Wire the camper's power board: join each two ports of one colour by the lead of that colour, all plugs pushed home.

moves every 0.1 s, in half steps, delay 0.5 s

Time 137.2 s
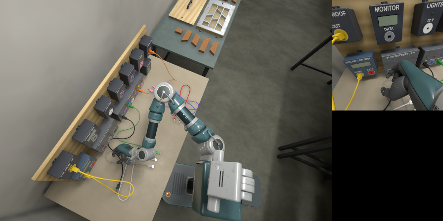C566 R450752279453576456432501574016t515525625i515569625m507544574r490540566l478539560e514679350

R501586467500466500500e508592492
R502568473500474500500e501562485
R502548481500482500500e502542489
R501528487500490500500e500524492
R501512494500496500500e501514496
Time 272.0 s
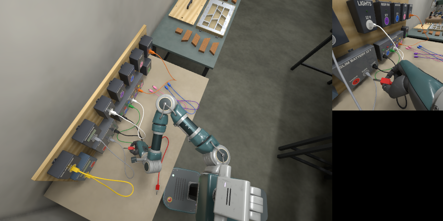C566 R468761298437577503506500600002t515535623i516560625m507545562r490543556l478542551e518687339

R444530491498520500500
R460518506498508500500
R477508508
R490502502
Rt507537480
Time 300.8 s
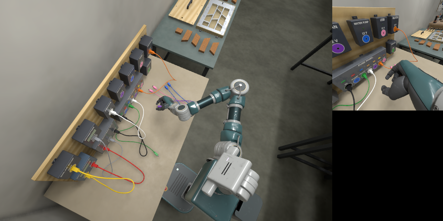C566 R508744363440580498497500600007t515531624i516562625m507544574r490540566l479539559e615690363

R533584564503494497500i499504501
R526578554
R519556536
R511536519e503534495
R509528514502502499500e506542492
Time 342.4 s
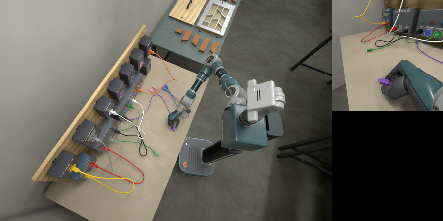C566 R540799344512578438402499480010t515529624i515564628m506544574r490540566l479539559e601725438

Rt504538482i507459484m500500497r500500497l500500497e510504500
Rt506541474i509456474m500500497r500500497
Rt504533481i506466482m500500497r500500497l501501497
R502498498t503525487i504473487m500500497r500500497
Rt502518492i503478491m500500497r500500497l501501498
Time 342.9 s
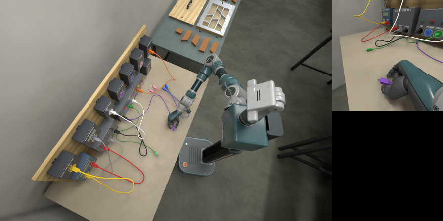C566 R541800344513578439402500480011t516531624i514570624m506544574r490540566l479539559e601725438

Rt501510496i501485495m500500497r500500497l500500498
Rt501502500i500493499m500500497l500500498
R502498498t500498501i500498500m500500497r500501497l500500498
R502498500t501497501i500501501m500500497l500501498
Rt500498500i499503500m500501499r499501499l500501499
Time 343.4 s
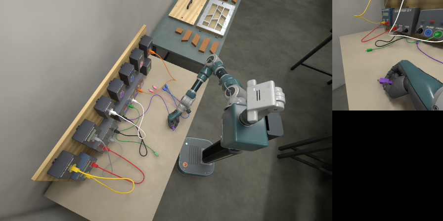C566 R540799344513578438402500480000t516539622i517561624m506544569r490540561l479540555e602726438

Rt501502500i500499500m500500501r499501501l500500501
Rt499500500m500500503r500501502l500500502
Rt499502500i500497500
Rt500506499i501493499
Rt501512497i502488497
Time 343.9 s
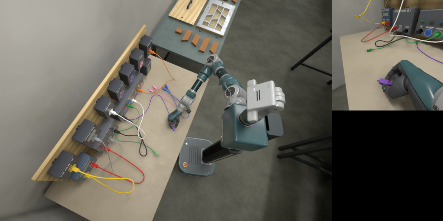C566 R540799345513578439402500480004t516534623i516561625m506544564r490541557l479541552e603725438

Rt501513496i502487496m500501498r500500498l500500499
Rt501514495i502486495r499501498l500501498
Rm500500497r499501498
Rm500500498r500501498
R502502498l500500499
hold
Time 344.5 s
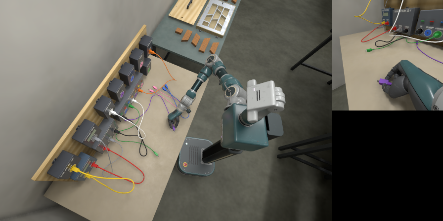C566 R540799345513578438402500480001t516536624i516560625m506544567r490542559l478541554e603725438

hold
Rt502517494i503483493
Rt502520492i504479491
Rt502524490i504477489
R504490497t503527488i505474488
R503474495t502519493i501481492m500500499
R499448496t503513496i499487495e508476509
R495422497
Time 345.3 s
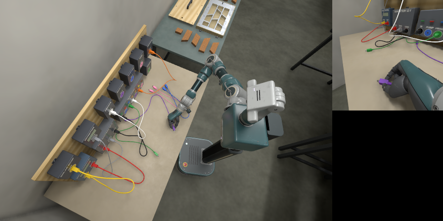C566 R540799345513578438402500480001t516536623i516559625m507545563r490543556l478542551e602725438

R491400494502500500500t503514495
R486386491502500502500t503516494i503486495
R484378491502500502500t503520492i503482493
R484376489504500501500t503523490i504479491
R484378489504502499500t503526489i504476489
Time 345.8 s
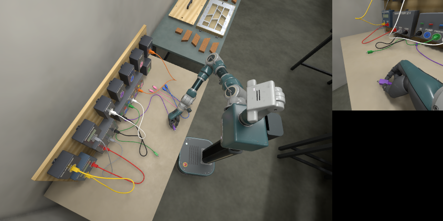C566 R540794344513578438402500480001t515536624i516559625m507545563r490543556l478542551e603723439

R481378487502506500500t504528487i503472486
R481376487500512500500t507530485i500469483
R483376487500518500500i504469484
R483378487498522500500i506470485e467470496
R481380485498528500500i506470485
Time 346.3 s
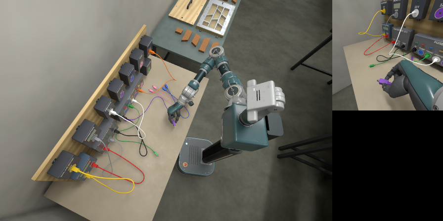C566 R536763343512580441402500480001t516536623i518559625m507545562r490543556l478542551e603711442

R482380483498532500500
R484380483498532500500
R485380485496532501500
R485380485496532501500e428436465
R487378484496532501500e433422458
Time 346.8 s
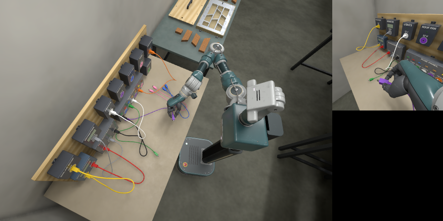C566 R530730341504580440400500493000t517537623i516559625m507545562r490543556l478542551e596704442

R488378482496532501500t502530485i506469484e443414456
R489380484494532503500e460406453
R491380483494532503500t501526488i505473487e471408455
R493378485493532503500t502528486i505471485
R493380485493532505500t503530486i506469484e494406448
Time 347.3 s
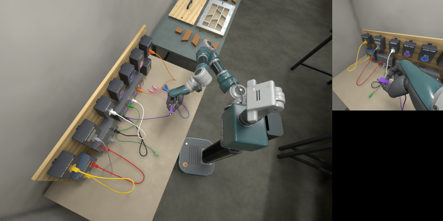C566 R524697338486579440403500523000t518537623i516560625m507545562r490543556l478542551e575692435

R497394494493538505500e525400461
R506414509493544505500e547402470
R514458532497548505500e561424488
R522512553498550502500e571450509
R527554566500548500500t501522490i505476489e579468521
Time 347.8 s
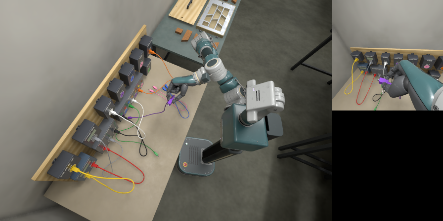C566 R520664335466575443414500552000t517537623i517560625m507545562r490543556l478542551e563667421

R530576570502544498500t501524489i505475488e578478524
R529586568501542496500t502527487i506472486e553494520
R529588564501542496500t502530485i506469484e526508517
R524592561503542493500e521504512
R524596559502542491500e512504508
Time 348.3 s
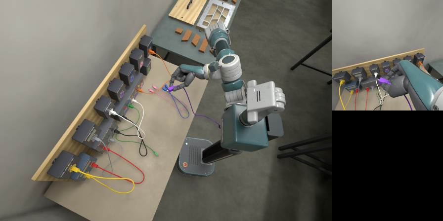C566 R521648341443571460443500582000t517537623i516560625m507545562r490543556l478542551e576644415

R525598554500542492500e506498501
R522600553500542492500e499496496
R520600549500540492500e492492489
R517602548500540492500e476502492
R511606547498540492500e457520498
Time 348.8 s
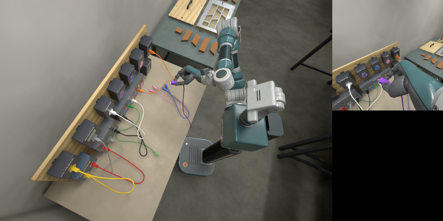C566 R527669360434573483476500597000t517537623i516560625m507545562r490543556l478542551e589642420

R502610544499536494500e444536503
R489610537499530496500e433542499
R473610528500524498500e427548494
R457608519500516500500e424554488
R445606511500508502500e426562486
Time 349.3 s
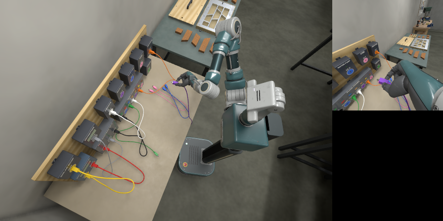C566 R533699378438578511518500598000t517537623i516560625m507545562r490543556l478542551e587641418

R438602506501504504500e430570485
R433598503503502504500e435572480
R429596502503500504500e440566473
R425594500501498504500
R419588501498496502500e460578485
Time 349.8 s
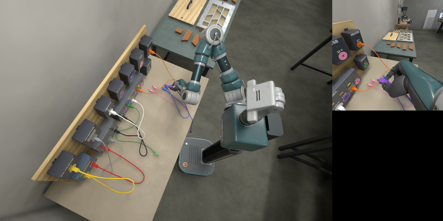C566 R528730388445580526543500590000t517537623i516560625m507545562r490543556l478542551e567653416

R415586502498494500500e471594496
R414578507e476590494
R414570510500496500500e482580491
R423554511500496500500e485566487
R434536515e489544488
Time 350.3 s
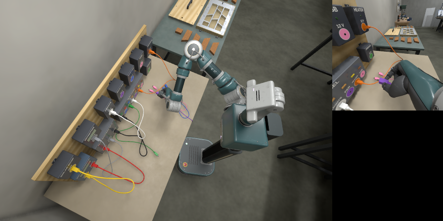C566 R511755390444578529545499589000t517537623i516560625m507545562r490543556l478542551e549671409

R450518514
R469508510e500520498
R487502505t501526488i505472486e503516504
R496498503t500518493i503479491r499501499
R500496498500498502500t499511496i502485495l500500499
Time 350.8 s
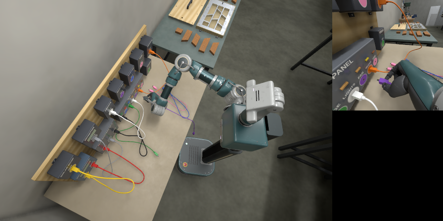C566 R489778392443578527542499591000t517537623i516560625m507545562r490543556l478542551e543693406

R501498496
Rt500513496l501500500
hold
hold
hold
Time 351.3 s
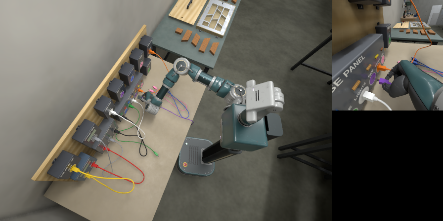C566 R479782396443578526541500591000t516537623i516560625m507545562r490543556l478542551e542698405

Rt502514495i502486495r500499500
hold
hold
hold
hold
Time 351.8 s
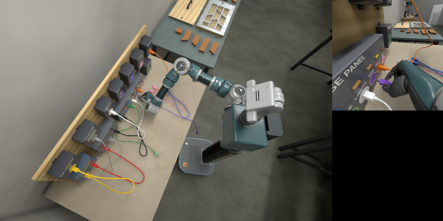C566 R479782395442578525541500591001t514536624i516559625m507545562r489544555l478542550e542698405

hold
hold
hold
hold
R502498498t503514495
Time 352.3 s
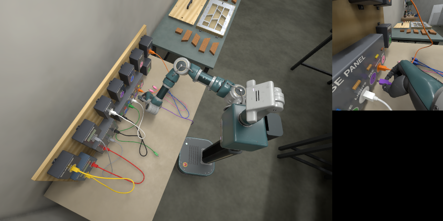C566 R479782395442578525541500591001t514536624i516559625m507545562r490543556l478542551e542698405

hold
hold
hold
hold
hold
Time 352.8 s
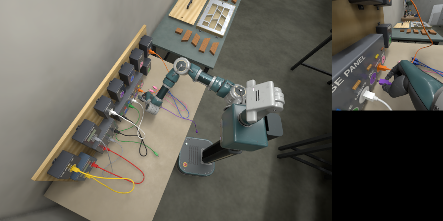C566 R479782395442578526541500591001t514536624i516559625m507545562r490543556l478542551e542698405

hold
hold
hold
hold
hold
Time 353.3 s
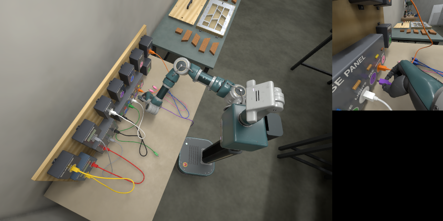C566 R479782395442578526541500591001t515536624i516559625m507545562r490543556l478542551e542698405

hold
hold
hold
hold
hold
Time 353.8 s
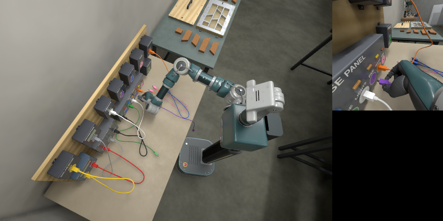C566 R479782395442578526541500591001t515536624i516559625m507545562r490543556l478542551e542698405

hold
hold
hold
hold
hold
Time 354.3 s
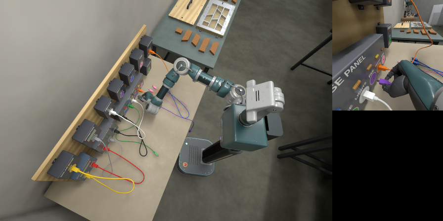C566 R479782395442578525541500591001t515536624i516559625m507545562r490543556l478542551e542698405

hold
hold
hold
hold
hold
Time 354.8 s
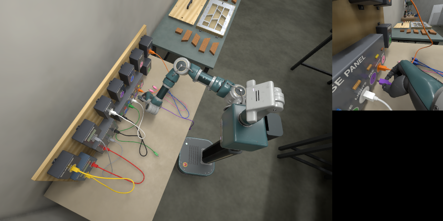C566 R479782395442578526541500591001t515536624i516559625m507545562r490543556l478542551e542698405

hold
hold
hold
hold
hold
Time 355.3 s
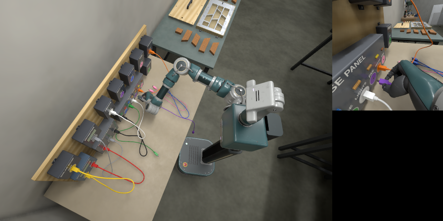C566 R479782395442578526541500591001t515536624i516559625m507545562r490543556l478542551e542698405

hold
hold
hold
hold
Rt503514495i502487495
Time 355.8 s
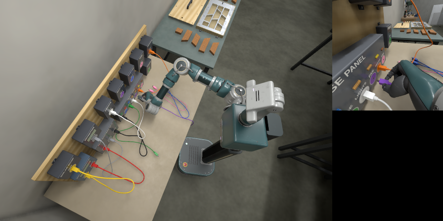C566 R479782395442578526541500591001t515536624i516559625m507545562r490543556l478542551e542698405

hold
hold
hold
hold
hold
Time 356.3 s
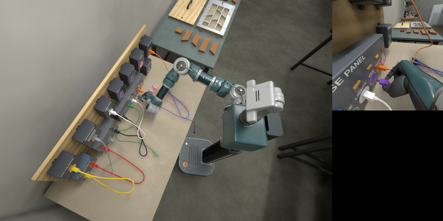C566 R479782395442578526541500591001t515536624i516559625m507545562r490543556l478542551e542698405

hold
hold
hold
hold
hold
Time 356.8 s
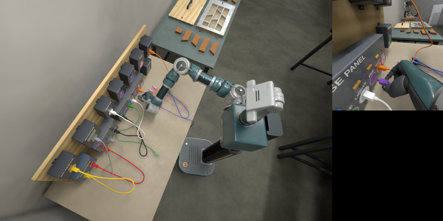C566 R479782395442578525541500591001t516536624i516560625m507545562r490543556l478542551e542698405

hold
hold
hold
hold
hold
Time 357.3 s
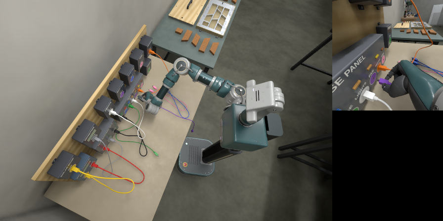C566 R479782395442578526541500591001t516536624i516560625m507545562r490543556l478542551e542698405

hold
hold
hold
hold
hold
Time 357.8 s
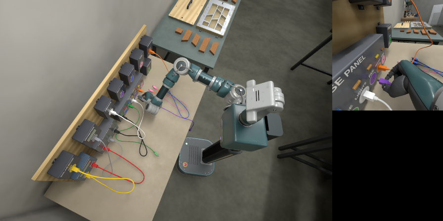C566 R479782395442578525541500591001t516536624i516560625m507545562r490543556l478542551e542698405

hold
hold
hold
hold
hold
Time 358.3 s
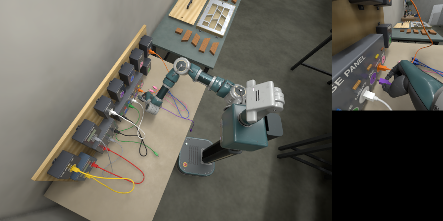C566 R479782395442578526541500591001t516536624i516560625m507545562r490543556l478542551e542698405

hold
hold
hold
hold
hold
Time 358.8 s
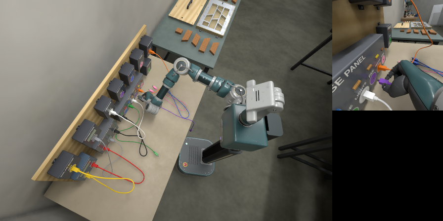C566 R479782395442578526541500591001t516536624i516560625m507545562r490543556l478542551e542698405

hold
hold
hold
hold
hold
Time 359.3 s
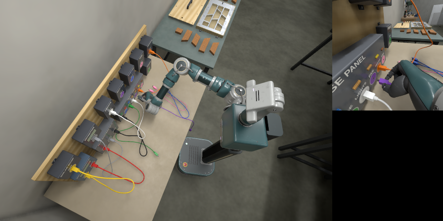C566 R479782395442578526541500591001t516536624i516560625m507545562r490543556l478542551e542698405

Rt500514495
hold
hold
hold
hold
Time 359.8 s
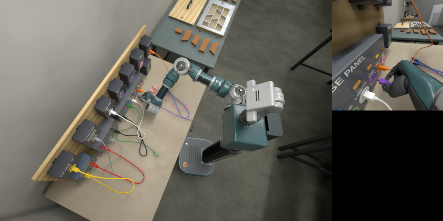C566 R479782395442578525541500591001t516536624i516560625m507545562r490543556l478542551e542698405

R509490492
R518478486500496500500
R530460478500492500500
R541444470500488500500
R546426463500484500500t503515494i503484494
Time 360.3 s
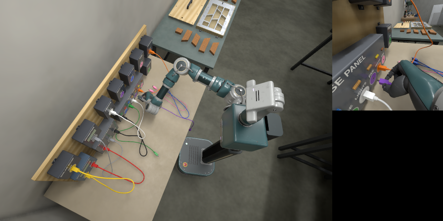C566 R479782395442578526541500591001t515536624i516560625m507545562r490543556l478542551e542698405

R547416458500482500500t503519493i504481493
R541408457502480500500t503522491i504478491
R532406457502478500500t503525489i504475488
R526404456500476500500t503528487i503472486
R520402457500476500500t504531485i505469484e529440511
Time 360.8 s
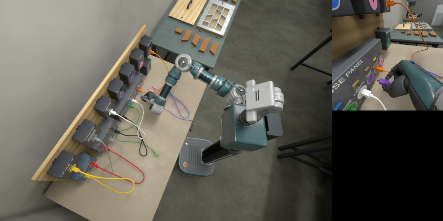C566 R484774391441578522535500593001t515536624i516560625m507545562r490543556l478542551e544692409

R518400458500478500500i506470484e528438507
R516400458500478500500
R517402460500476500500
R517402460500476500500
R515400460500478502500
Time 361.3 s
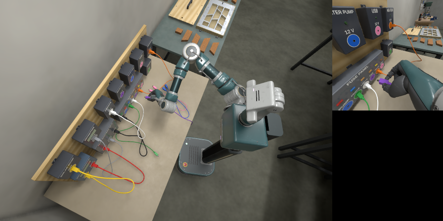C566 R493753381438578512518500598000t516537624i516559625m507545562r490543556l478542551e551677414

R513398461500480502500
R511398461501480504500e537456501
R509398462501480504500e536458499
R507396464499482504500e532464498
R506396466499484504500e530468498
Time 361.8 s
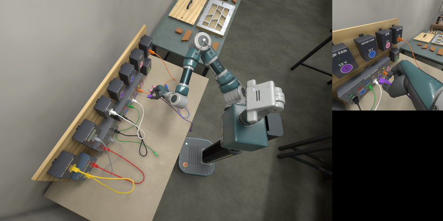C566 R498726370437578497496500600000t516537624i516559625m507545562r490543556l478542551e560662416

R504398467499484506500e528470497
R504398467499486506500
R504396467497486507500
R504396469497486507500
R508398476497488507500
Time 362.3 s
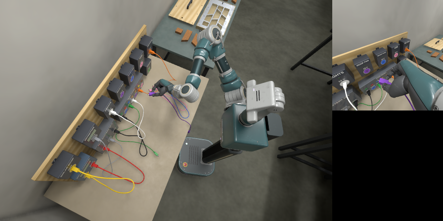C566 R500698359437576485477500597000t516537624i516559625m507545562r490543556l478542551e569650415

R514406489499492506500e526478495
R528438517499502504500e532488510
R538476548498512502500e536504528
R542518567500522500500e534520538
R539546574502526498500e530526541
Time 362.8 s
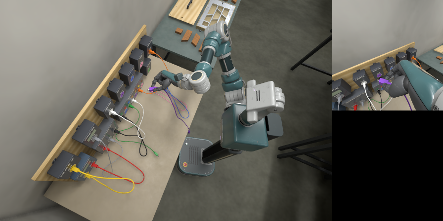C566 R501670351436573475464500593000t516537624i516559625m507545562r490543556l478542551e575643413

R536564570501528496500t504528487i505473487
R537572562501530496500t505531484i506470484e526520530
R535580552501532494500e526510519
R531584545501532494500e514510511
R528590539500532492500t504530485e507504505
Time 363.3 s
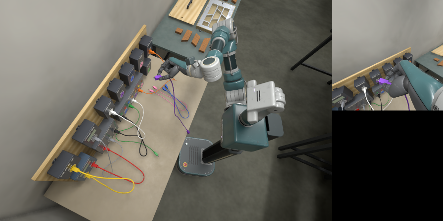C566 R508655358432570477468500595000t516537624i516559625m507545562r490543556l478542551e583641417

R525594536500532492500e496502501
R524594530500532492500e487500498
R524596528498530492500e482500491
R517598527498530492500e471510496
R511600524498526492500e457524498
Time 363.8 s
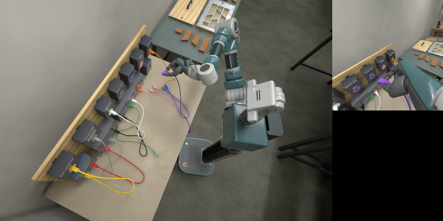C566 R517675376432573497496500600000t517537623i516559625m507545562r490543556l478542551e589646423

R500602520499522494500e449532498
R489604516500518498500e444536495
R480602510500514498500e439540489
R473600505500508500500e437548490
R464598501500504502500e437560492
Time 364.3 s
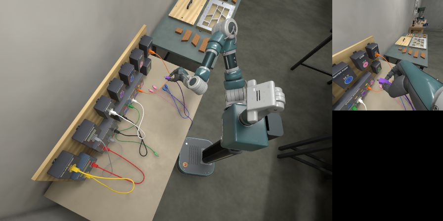C566 R523702387438577516525500597000t517537623i516559625m507545562r490543556l478542551e584646422

R459598500
R455594499500502500500
R453592497500502502500
R446590496
R442588497e457566478
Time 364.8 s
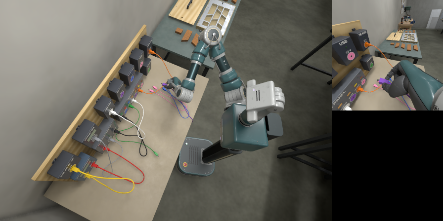C566 R519730392443579524539500592000t517537623i516559625m507545562r490543556l478542551e568656419

R438582498e464574481
R435578498e470582483
R431568501e477578484
R430560507e480560479
R439542512e484546481
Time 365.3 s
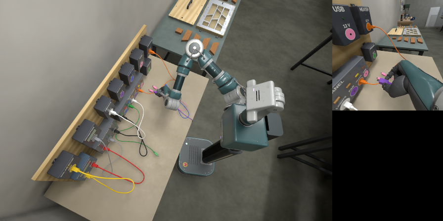C566 R507754392443578526541500591000t517537623i516559625m507545562r490543556l478542551e552673413

R451526511e489534488
R467512510
R481504506t503527487i506472486
R493500503t502520492i504480492m500501500r500501499
Rt500512495i502487495
